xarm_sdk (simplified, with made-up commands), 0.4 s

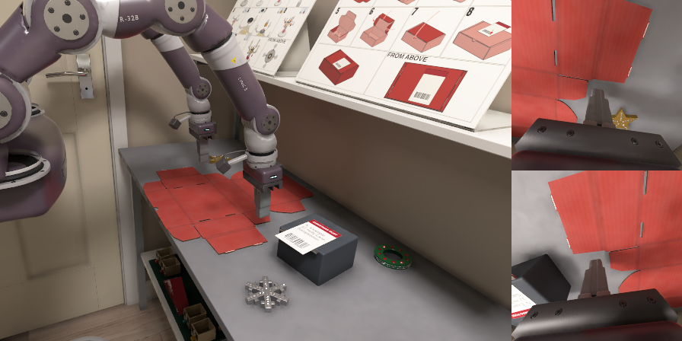R 542 -180 53, 11 -1 -99, -1 100 -1, 0. L 546 202 51, 9 0 -100, 0 100 0, 0. Base. Camera 138 -812 454, 48 80 -37, 87 -49 7
right.set_servo_cartesian([542.2, -180.2, 53.4, -179.5, 6.2, -179.4])
right.set_gripper_position(0)
left.set_servo_cartesian([546.4, 202.2, 51.2, -180.0, 5.4, 179.9])
left.set_gripper_position(0)
base.move(0.0, 0.0, 0.0)

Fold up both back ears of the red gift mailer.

right.set_servo_cartesian([557.6, -181.0, 51.7, -179.9, 6.3, -179.4])
left.set_servo_cartesian([549.6, 201.1, 51.1, -180.0, 5.6, 180.0])
